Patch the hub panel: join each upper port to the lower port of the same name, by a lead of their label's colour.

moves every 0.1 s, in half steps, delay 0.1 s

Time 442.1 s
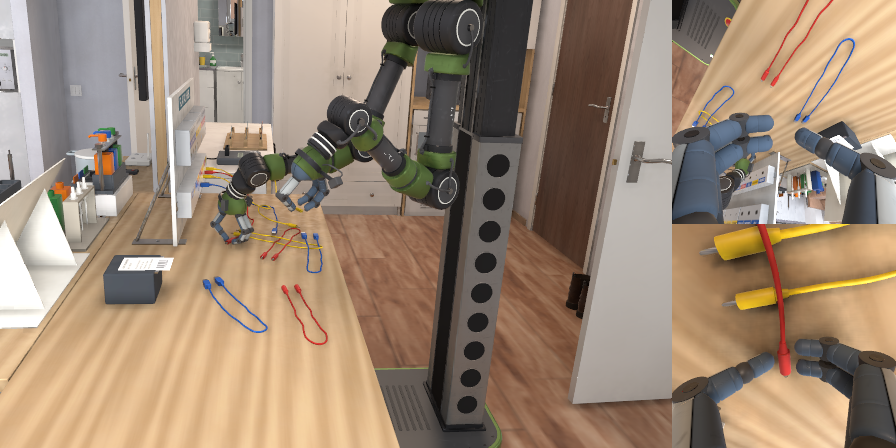C518 R433655671497600490589498455020t500482629i512519631m488519630e525585709 L485597572475594524430500428020t500519630i512482631m488482630e567592617

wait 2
Rt500503501i500495500m500495500
hold
Rm500495500
Rt500503501i500496500m500495500
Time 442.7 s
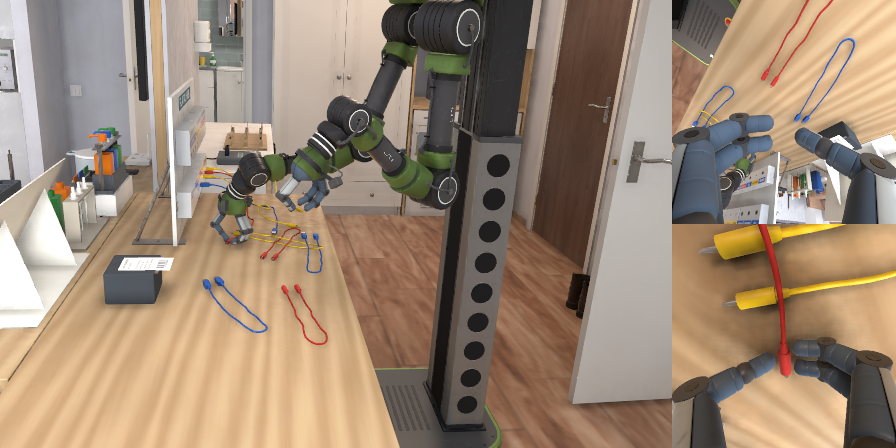C518 R432656671497600490589498455013t500484628i512515630m488515630e524585709 L485597572476594524430500428020t500519630i512482631m488482630e567592617

Rt500503501i500496500m500495500
Rt500503502i500496501m500495500
Rt500499501i500501500m500500499
Rt500501499i500499499m500499498
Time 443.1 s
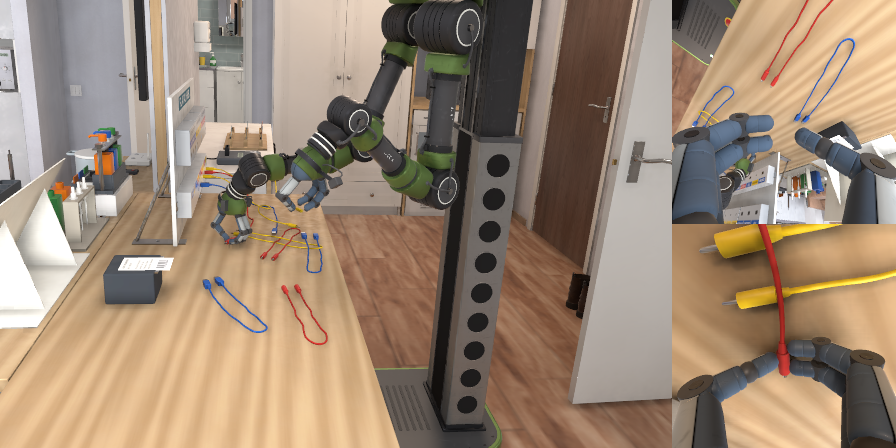C518 R432655670497599490589498455008t500486628i512512630m488511631e524585709 L485597572475594524430500428020t500519630i512482631m488482630e567592617

Rt500503498i500498498m500497498
Ri500497498
R505500503i500497499
R505492503
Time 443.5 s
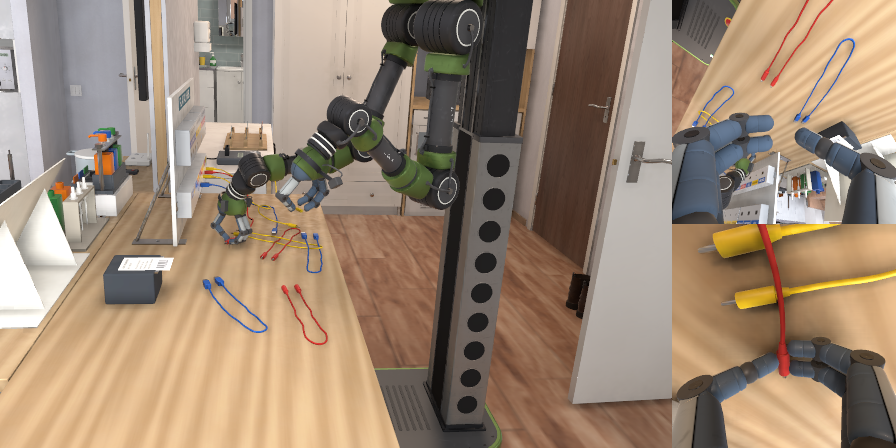C518 R433656670497600490589498455008t500487627i512512629m488511630e524585709 L485597572476594524430500428020t500519630i512482631m488482630e567592617

R503482502t500503499
R503472502
R502464501
R503462502
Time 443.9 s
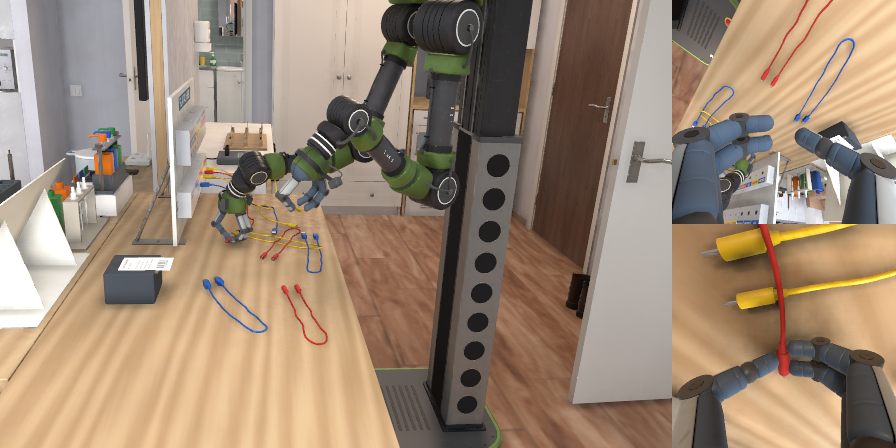C518 R433654671498600490589498455008t500487628i512511630m488511630e525585709 L485597572476594524430500428020t500519630i512482631m488482630e567592617

R502462501
R502466501
R502474501
R502480501
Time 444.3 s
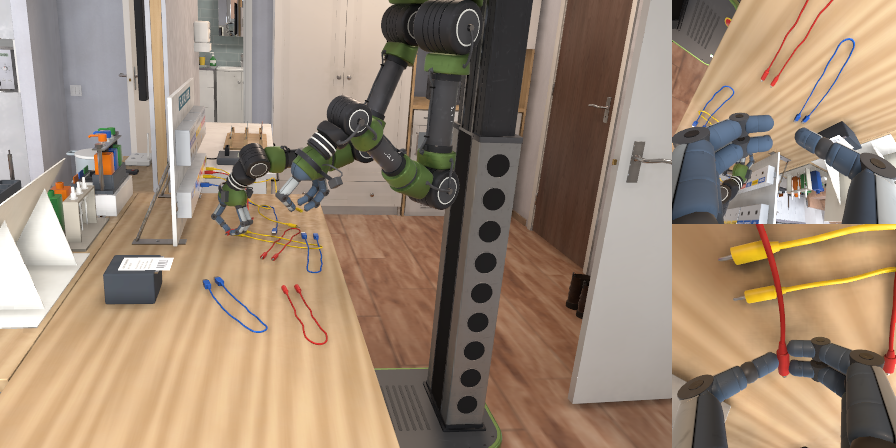C518 R433648671498599490589498455008t500487628i512511630m488511630e526586710 L485597572476594524430500428020t500519630i512482631m488482630e567592617

R502488501
R502492501
hold
hold
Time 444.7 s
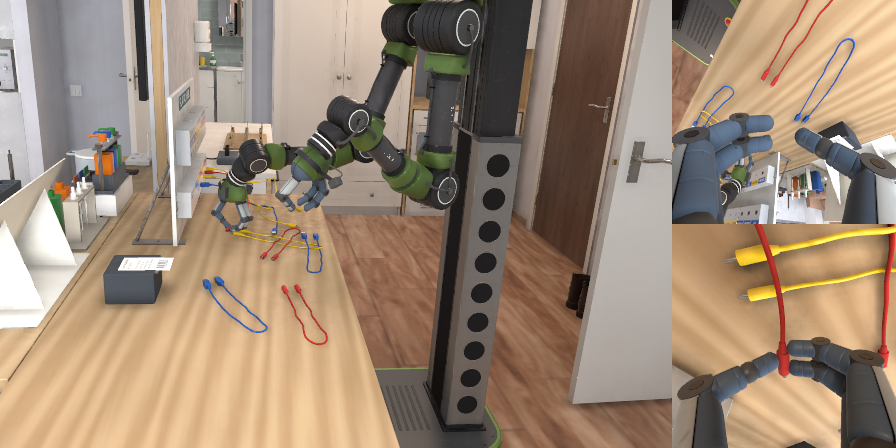C518 R433646671498600490589498455008t500487628i512511630m488511630e526586710 L485597572476594524430500428020t500519630i512482631m488482630e567592617

hold
R498476518500502500500t500505498i500496498m500496498
R497454538500506500500t500507496i500494497m500494497
R492430564500512500500t500507496
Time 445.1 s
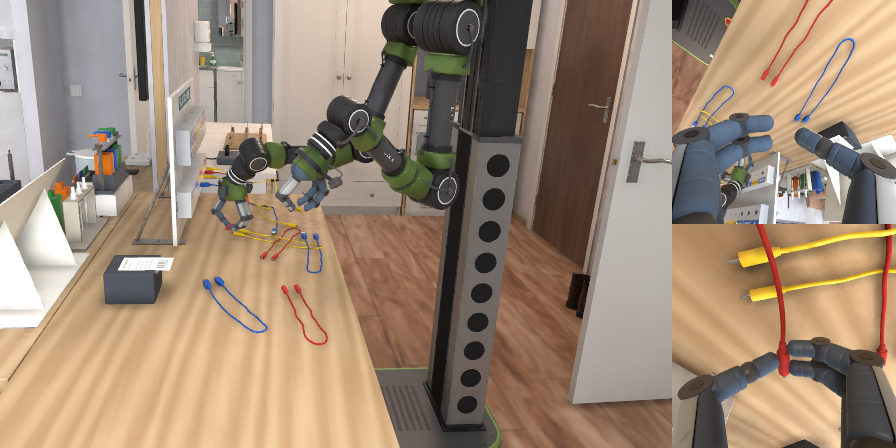C518 R433644672498600490589498455007t500487628i512511630m488511630e526586710 L485597572476594524430500428020t500519630i512482631m488482630e567592617

R490414586500518500500t500506497i500495498m500495498
R486406607502526501500t500504498i500496498m500496498
R484406625503534499500t500505498i500495498m500495498
R484412637503540499500t500506497i500494497
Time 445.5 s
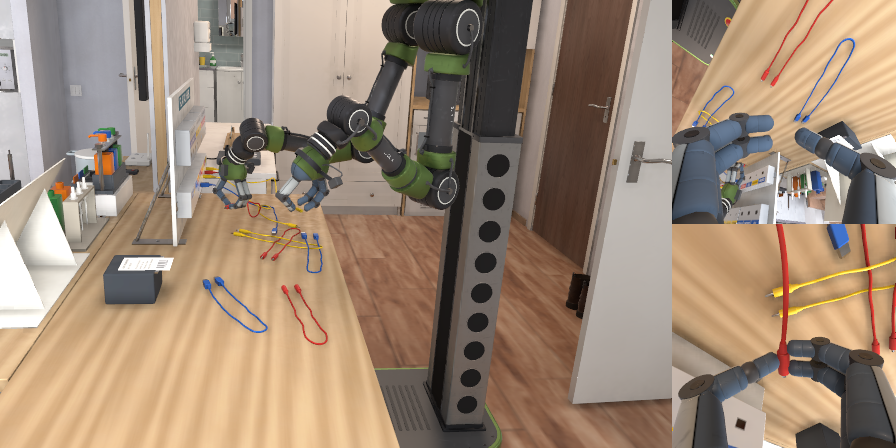C518 R431631685496599491584498446006t500487628i512511630m488511630e527587714 L485597572476594524430500428020t500519630i512482631m488482630e567592617

R484418644503544499500t500507496m500494497
R482424647503548499500
R483426650503550499500t500508496i500494497
R481428652503552499500m500494497
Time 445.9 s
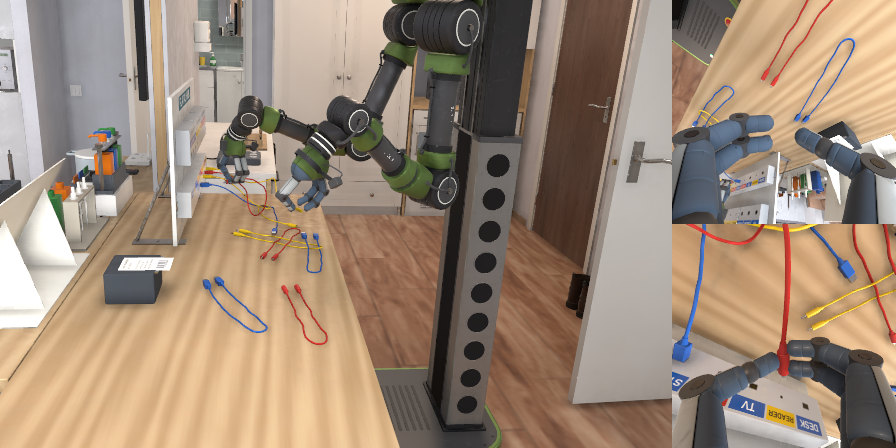C518 R428618708495600493568498427006t500487628i512511630m488510630e524586718 L485597572476594524430500428020t500519630i512482631m488482630e567592617

R480430654503552499500
R480432654504550498500
R480432654504548498500
R480432654504546498500t500504498i500495498m500496498
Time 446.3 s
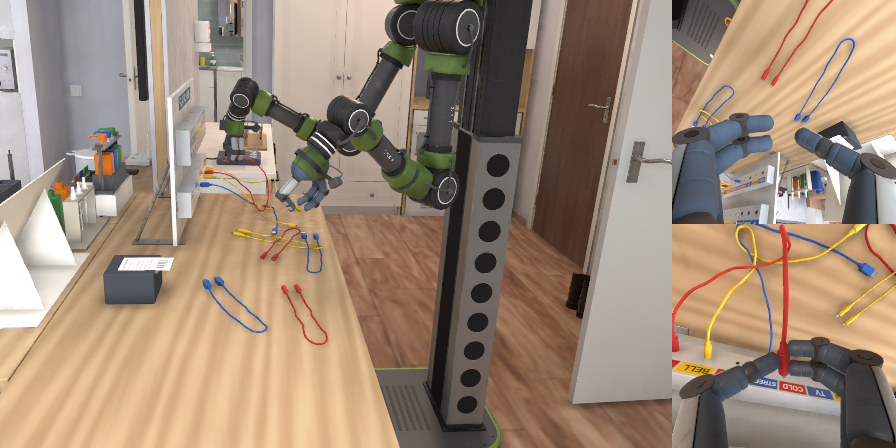C518 R424607732494600495545499411006t500488628i512511630m488510630e517584723 L485597572475594524430500428020t500519630i512482631m488482630e567592617

R479434652503544499500
R473434651503540499500t500505498m500495498
R468438643503534499500m500496498
R453450622501524498500
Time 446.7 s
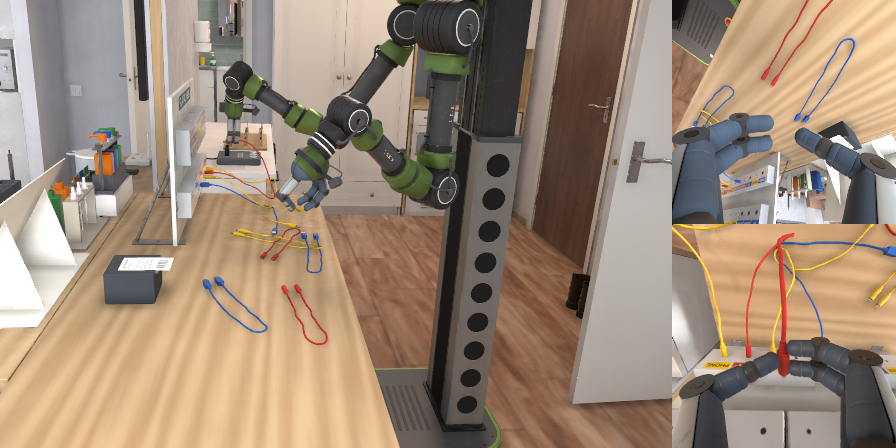C518 R420597756494600498523499403006t500487628i512511630m488510630e507578731 L485597572475594524430500428020t500519630i512482631m488482630e567592617

R440464594501516498500t500505497
R437480557
R445494527502504501500t500506496
R460500507t500507496i500494497m500494497
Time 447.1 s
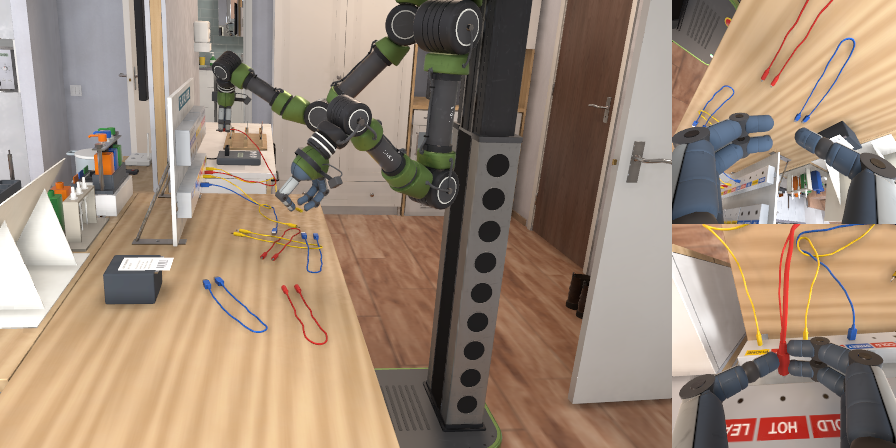C518 R411592770495600498514499401006t500487628i512511630m488510630e496570738 L485597572476594524430500428020t500519630i512482631m488482630e567592617

R477500499t500505497i500495497m500496498
R487498499
hold
hold
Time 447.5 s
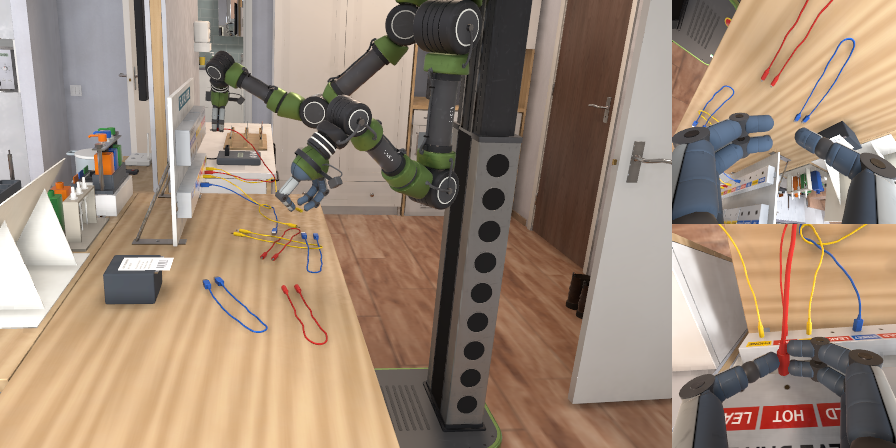C518 R406592771494600499514500401006t500487628i512511630m488510630e492566739 L485597572476594524430500428020t500519630i512482631m488482630e567592617

hold
hold
hold
hold
R504498498
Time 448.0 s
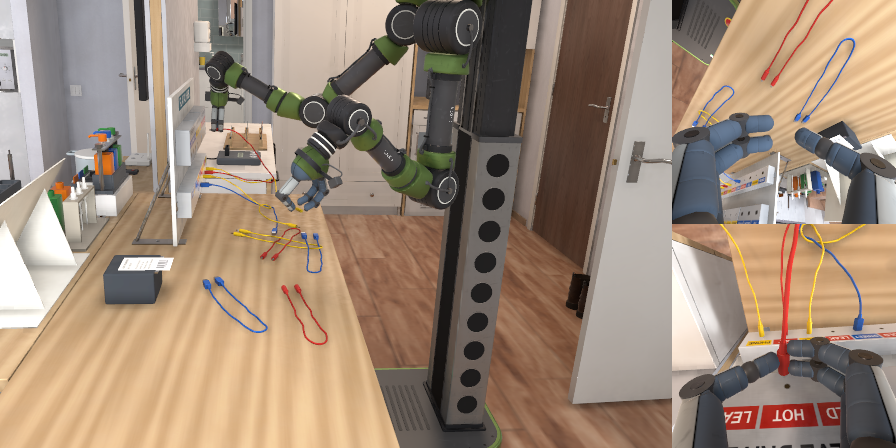C518 R406592771494600499514500401006t500487628i512511630m488510630e492566739 L485597572476594524430500428020t500519630i512482631m488482630e567592617

hold
R504498498
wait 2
R497498498500500504500t500508495i500493496m500494497
R492498497498498506500t500509494i500492495m500493496
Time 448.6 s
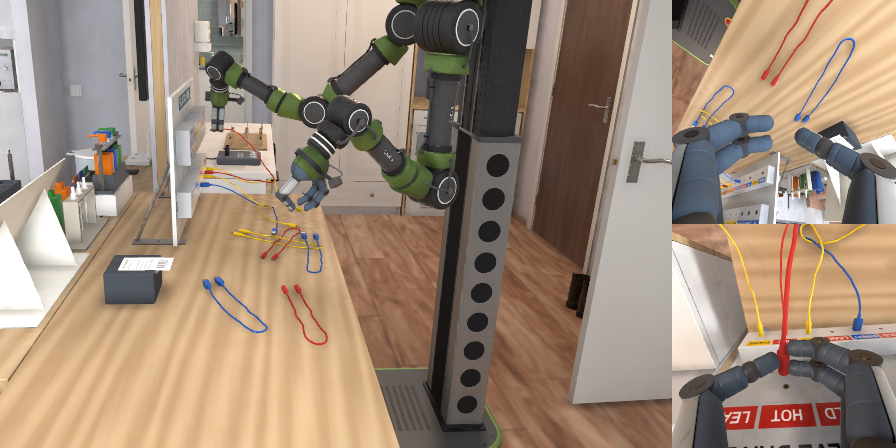C518 R406592771493600499514500401006t500488628i512511630m488510630e492566739 L485597572476594524430500428020t500519630i512482631m488482630e567592617

R487498494499496509500m500492496
R486498496499496509500t500509495i500492496
R486500496
R490502496500498504500
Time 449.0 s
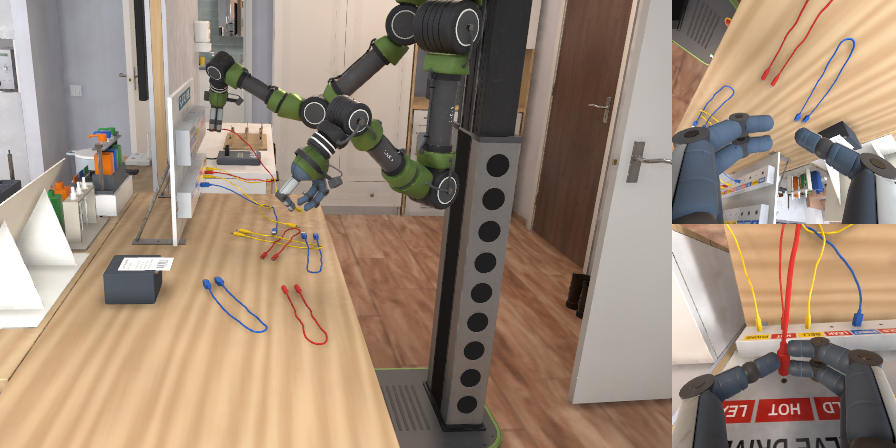C518 R404592770490599498516500401005t500488627i512511630m488510630e492566739 L485597572476594524430500428020t500519630i512482631m488482630e567592617

R492504497
R494504498
R496504500
hold
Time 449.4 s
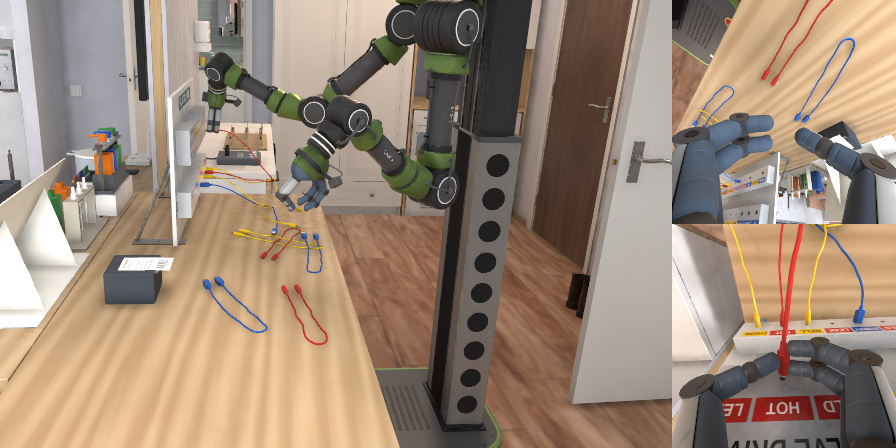C518 R402593770488599498516500401005t500488627i512511630m488510630e492566739 L485597572476594524430500428020t500519630i512482631m488482630e567592617

R497500501
R496496500
R494496498
R494494498
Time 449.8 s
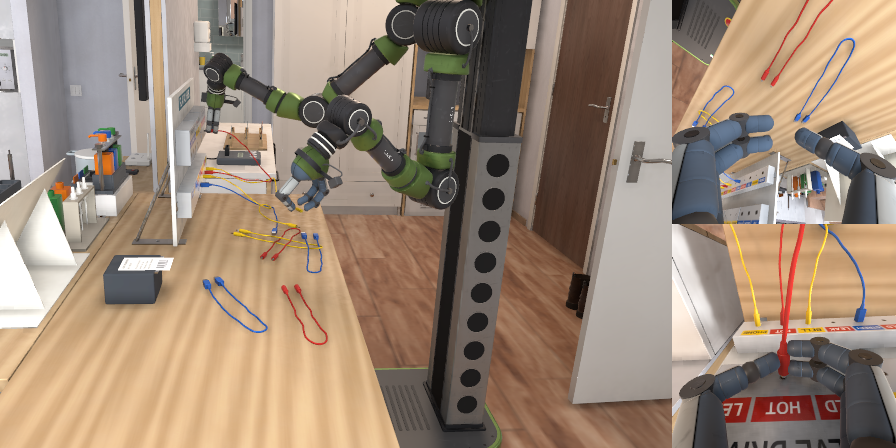C518 R401593770488599498516500401005t500488627i512511630m488510630e491566739 L485597572476594524430500428020t500519630i512482631m488482630e567592617

R494496498
Rt500510494i500490495m500491496
Rt500512493i500489494m500490495
Rt500513492i500488494m500489494
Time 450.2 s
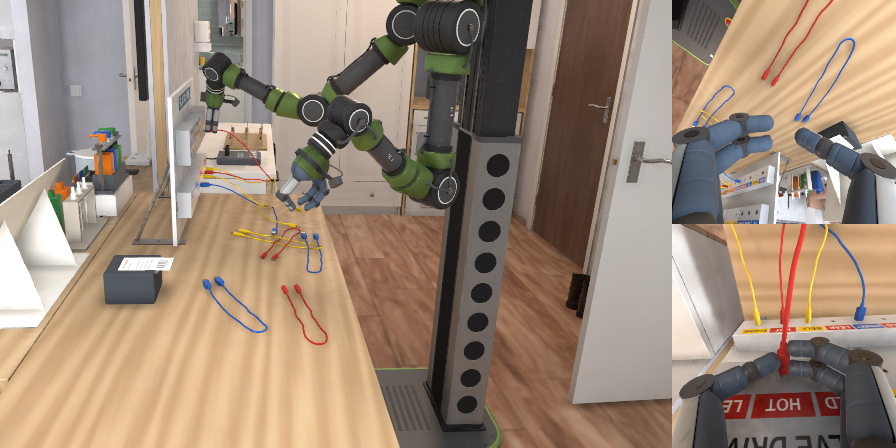C518 R401593770489599498516500401005t500488627i512511630m488510630e491565739 L485597572475594524430500428020t500519630i512482631m488482630e567592617

hold
hold
R491498499t500518487i500483490m500484490
R485498498t500520484i500482488m500483488
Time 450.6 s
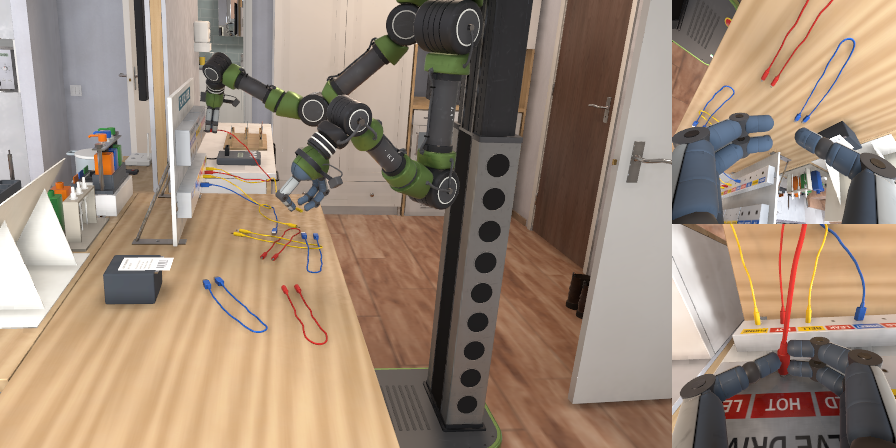C518 R401593770489599498516500401004t500489627i512511630m488510630e491565739 L485597572475594524430500428020t500519630i512482631m488482630e567592617

R481498497i500481488m500482488
R479498496t500519485
Rt500518487
Rt500519486i500481489
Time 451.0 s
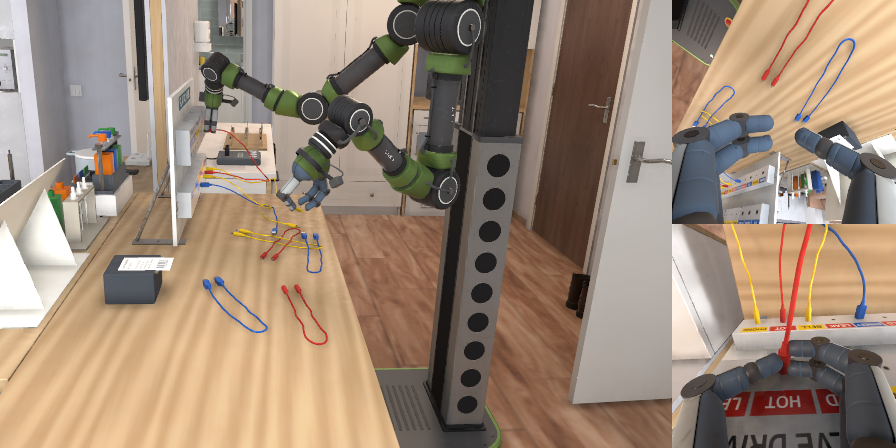C518 R400593769489599498516500401003t500490625i512511630m488509630e489563739 L486597572475594524430500428020t500519630i512482631m488482630e567592617

R488498500
R496498500
R497498501
hold
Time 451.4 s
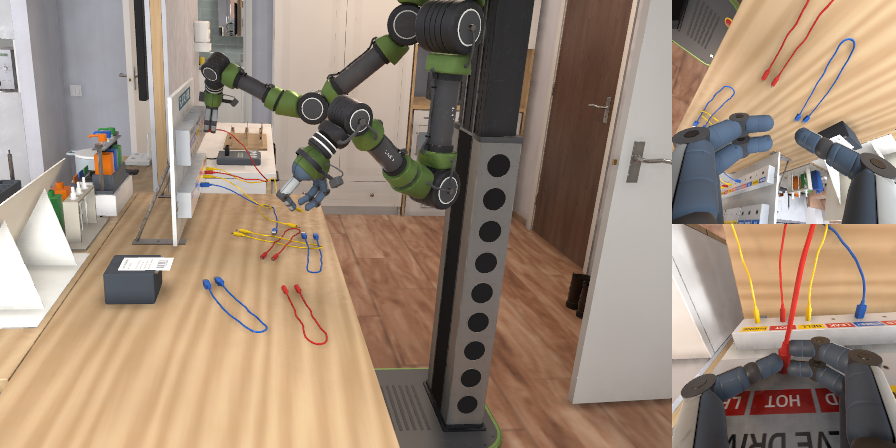C518 R399593769489599498516500401003t500490625i512511630m488509630e489563739 L485597572475594524430500428020t500519630i512482631m488482630e567592617

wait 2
R498498499t500514490i500485491m500486491
R500498500t500505497i500494497m500495497
R500500500t500499500i500500501m500501500
R503502499t500498500i500501500m500502500
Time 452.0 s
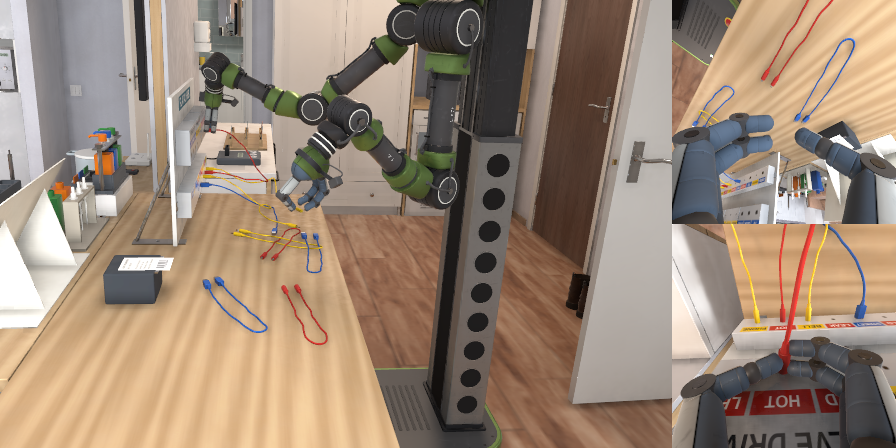C518 R400593769488599498516500401004t500490625i512512631m488510631e490564739 L485597572475594524430500428020t500519630i512482631m488482630e567592617

Rt500497500i500502500m500503500
Rt500498500i500501499
hold
Rt500501500i500501499m500501500
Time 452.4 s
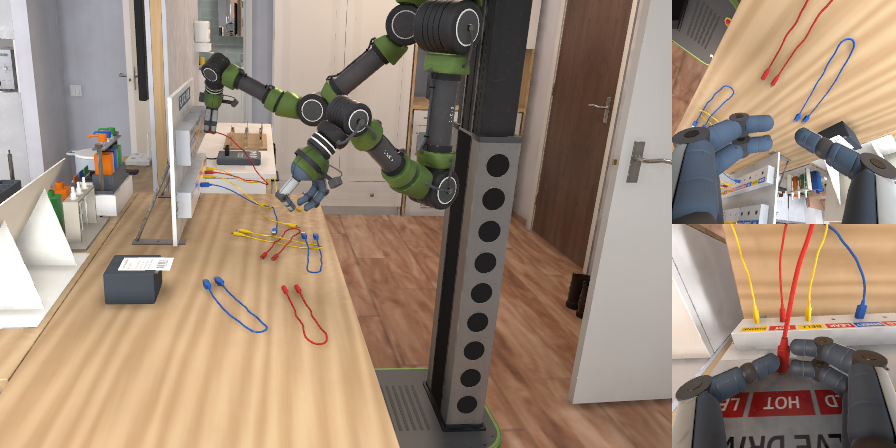C518 R399593769488599498516500401010t500487626i512514631m488513631e490564738 L485597572476594524430500428020t500519630i512482631m488482630e567592617

hold
Rt500501501i500501500m500503500
Rt500499502
hold
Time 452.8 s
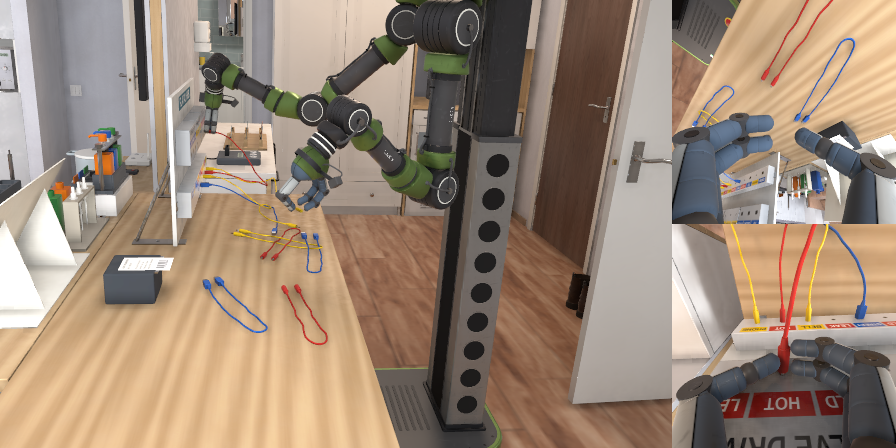C518 R400593769488599498516500401010t500487626i512515630m488514631e490564739 L485597572476594524430500428020t500519630i512482631m488482630e567592617

hold
Rt500496501i500503500m500503500
Rt500495501
Rt500495501
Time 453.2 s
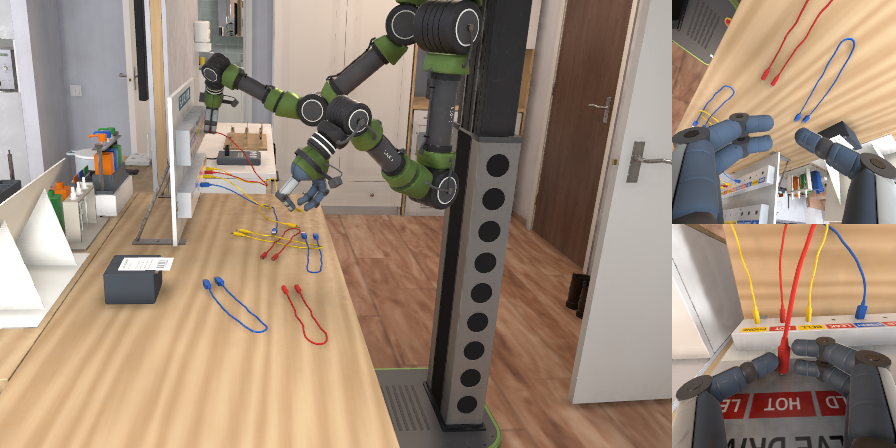C518 R400593769488599498516500401015t500485628i512516630m488517631e490564739 L485597572476594524430500428020t500519630i512482631m488482630e567592617

Rt500497501
Ri500501500
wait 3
R506502499499510509500
R508504498498518515500
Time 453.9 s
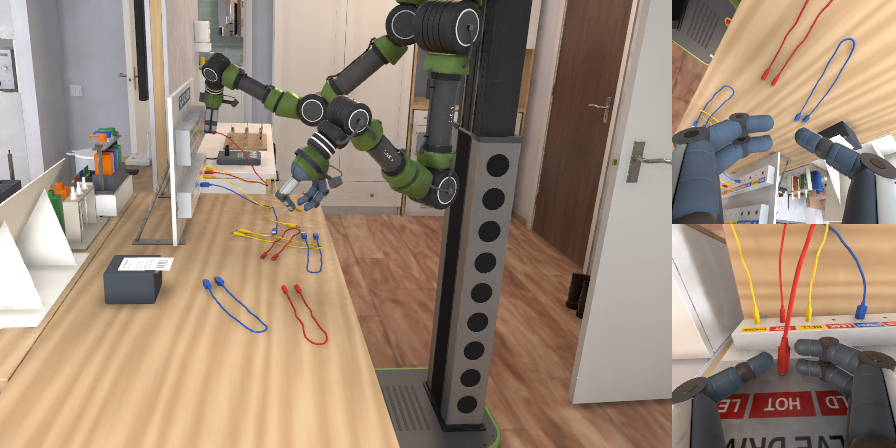C518 R400593769487599498515500401020t500481629i512519630m488519631e491565738 L485597572476594524430500428020t500519630i512482631m488482630e567592617

R510504499498516515500
hold
R506500499500504504500
hold
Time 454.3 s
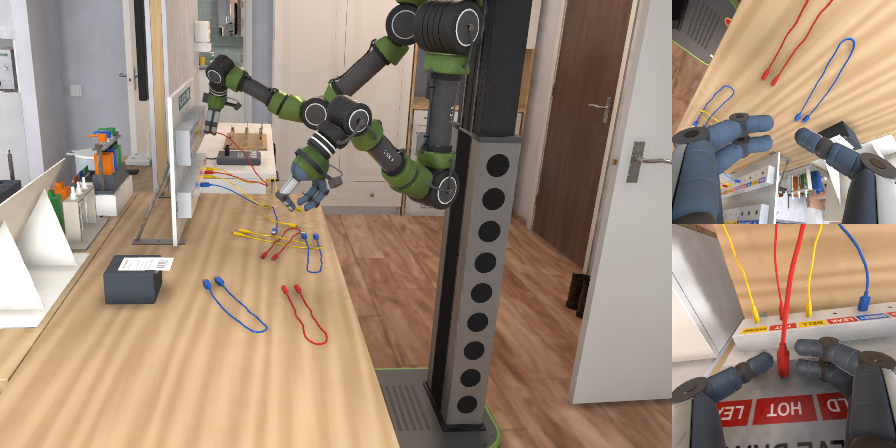C518 R401594769481598498509500400020t500481629i512519630m488519631e493567738 L485597572476594524430500428020t500519630i512482631m488482630e567592617

hold
hold
Rt500504500i500496500m500495499
Ri500495500
Rt500504500i500495500m500495500
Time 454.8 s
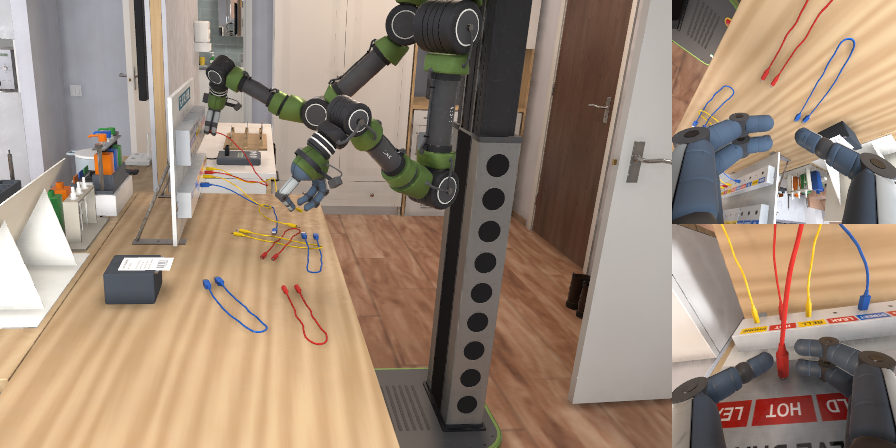C518 R400594769481598498508500400019t500482629i512518630m488518631e493567738 L485597572476594524430500428020t500519630i512482631m488482630e567592617

Rt500504500i500495500m500495500
Rt500504500i500495500m500495500
Rt500499500i500495500m500495500
Rt500501500i500499500m500499500
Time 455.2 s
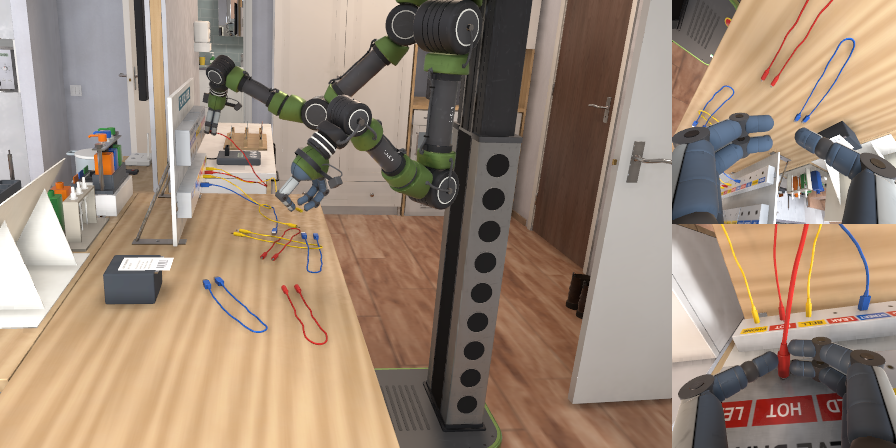C518 R401594769481598498508500400008t500486629i512512631m488512631e493567738 L485597572476594524430500428020t500519630i512482631m488482630e567592617

Rt500504497i500498498m500498498
Rt500509495i500496497m500496497
Rt500510494i500494496m500494496
hold
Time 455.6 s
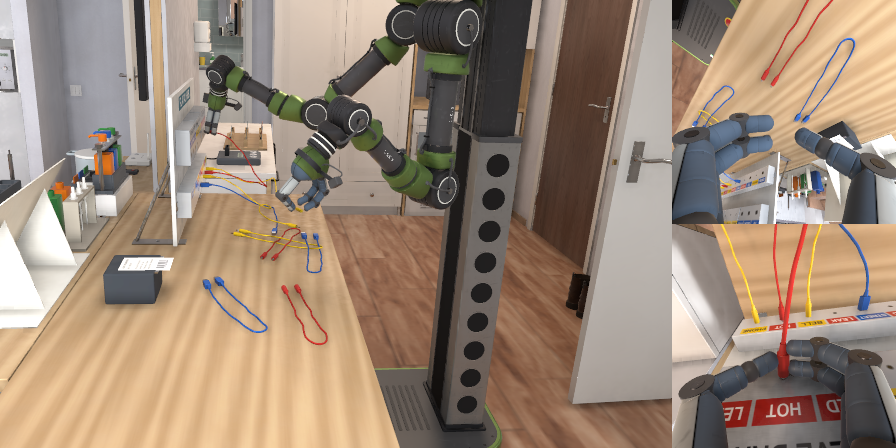C518 R401594769481598498508500400006t500487628i512511630m488511630e493567738 L485597572476594524430500428020t500519630i512482631m488482630e567592617

Rm500493497
Ri500494497
hold
hold
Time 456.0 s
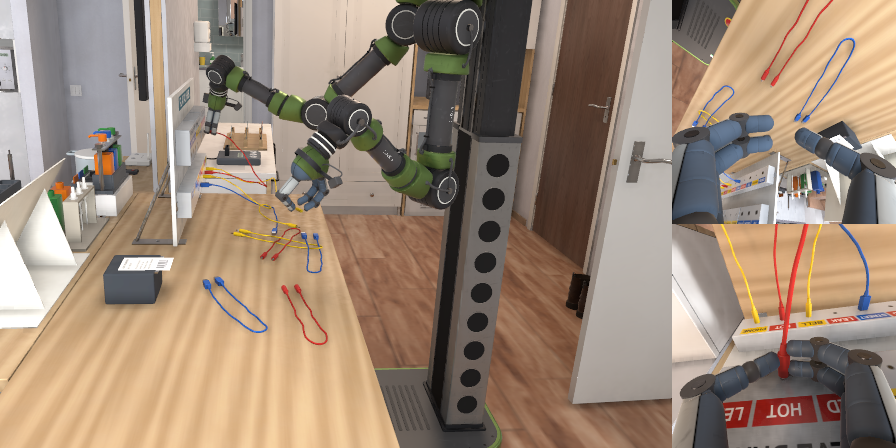C518 R401594769481598498508500400006t500488628i512510630m488510630e493567738 L485597572476594524430500428020t500519630i512482631m488482630e567592617

R502496501500494496500
R501496503500488493500t500514491i500489494m500489494
R501496506501482491500t500521483i500483489m500483489
R501496506502480489500t500522482m500482488
